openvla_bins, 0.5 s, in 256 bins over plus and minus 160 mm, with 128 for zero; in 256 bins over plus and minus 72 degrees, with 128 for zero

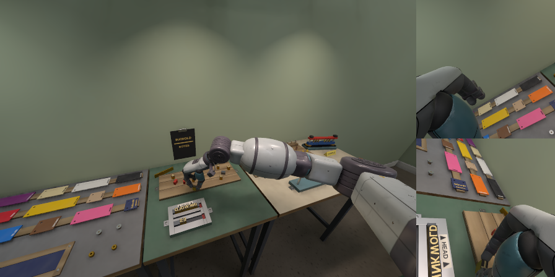R -65 224 665, 1 87 49, -93 -18 33, 4, tips 21 41 154, 24 76 155, 9 55 89. L -508 16 217, 0 88 48, 35 45 -82, 119, tips 22 14 152, 30 -130 154, 6 -130 154. Camera 597, 0 -88 -48

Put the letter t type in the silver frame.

122 150 89 129 53 83 3 128 128 128 128 128 128 128 128 128 128 128 128 128 128 128 255 128 128 128 128 128 128 128 128 128
